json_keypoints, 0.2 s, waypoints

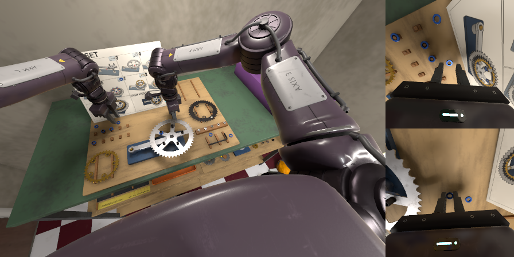R 560 -72 883, 0 0 -100, 100 1 0, 16. L 622 203 895, 0 0 -100, 91 -42 0, 30. Base. Camera 126 -23 1387, 53 -19 -83, -33 -94 0
{"right": {"points": [560.2, -72.0, 1003.3, 541.9, -72.2, 883.3, 578.1, -71.8, 883.3]}, "left": {"points": [622.7, 203.3, 1015.3, 644.9, 192.9, 895.2, 599.9, 214.0, 895.3]}, "base": [0.0, 0.0, 0.000]}

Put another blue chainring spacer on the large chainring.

{"right": {"points": [547.7, -72.8, 1049.5, 537.3, -74.6, 929.5, 557.4, -71.1, 929.5]}, "left": {"points": [622.5, 203.4, 1015.5, 644.8, 193.0, 895.4, 599.8, 214.1, 895.5]}}
